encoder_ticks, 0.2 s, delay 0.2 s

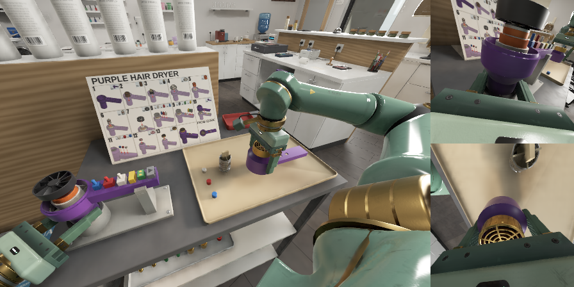R joints 136 94 -112 133 -127 122 -71, 353 -393 71, -1 1 -100, 93 -36 -1, 84. L joints 42 41 -42 115 102 -29 145, 532 43 66, 40 -91 -8, -92 -40 0, 53. Torso joints 205. Base. Head -42 39. Camera 191 -58 409, 58 -52 -62, -67 -75 0
3592,3121,777,3567,609,3436,1242,84,2529,2517,1572,3352,3204,1713,3694,53,205,0,0,2048,1572,2488

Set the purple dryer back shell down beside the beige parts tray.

3531,3142,731,3570,592,3326,1282,73,2531,2517,1568,3350,3202,1709,3696,44,205,0,0,2048,1574,2488
